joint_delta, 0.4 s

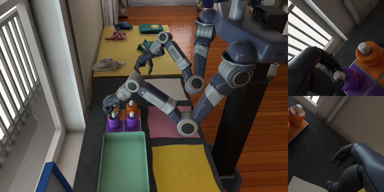R joints -63 47 73 129 -33 -99 -38, 416 -182 165, 0 0 -100, 100 0 0, 40, tips 15 19 124, 24 74 125, 6 74 125, -10 40 66, -22 39 60. L joints 4 37 -20 87 11 -84 0, 586 104 110, 2 3 -100, -95 30 -1, 13, tips 15 -31 124, 24 -61 125, 6 -58 125, -10 -43 56, -22 -42 51. Torso joints 555. Base. Camera 484 958 848, -5 -80 -60, -100 6 0

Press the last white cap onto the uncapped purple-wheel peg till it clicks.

R501500499498500501500500t500500500m500501500r500500500l501500500 L501491499494499514498487t503473489i497514495m499512494r500500500l500500500 B500500500
